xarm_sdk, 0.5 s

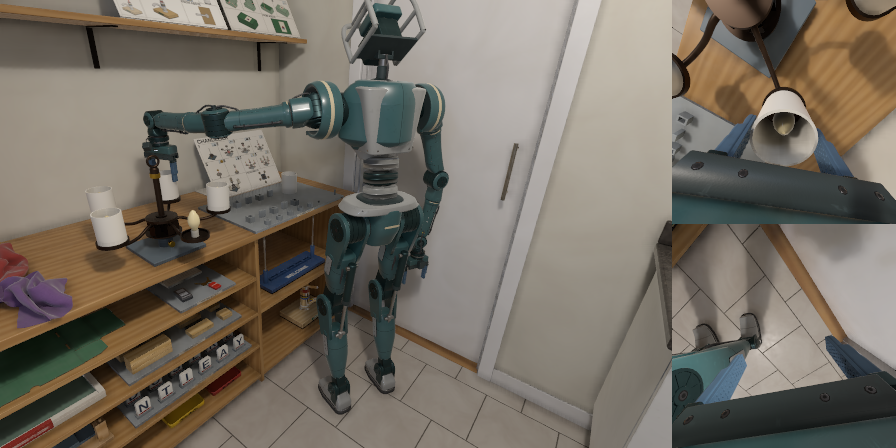R 83 -329 482, 0 0 -100, 0 -100 0, 110. L 401 679 1002, 0 -1 -100, 69 72 -1, 75. Base. Camera -1048 751 1421, 80 -45 -41, -47 -88 5
right.set_servo_cartesian([82.9, -329.1, 482.0, 179.8, -0.2, 0.2])
right.set_gripper_position(850)
left.set_servo_cartesian([401.0, 678.7, 1002.1, -179.6, 0.7, 136.1])
left.set_gripper_position(580)
base.move(0.0, 0.0, 0.0)

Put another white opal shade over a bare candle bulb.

right.set_servo_cartesian([82.7, -329.3, 482.0, 179.8, -0.2, 0.2])
left.set_servo_cartesian([401.8, 678.6, 990.4, -179.7, 0.7, 136.1])
left.set_gripper_position(509)
base.move(-0.3, 0.0, 0.0)
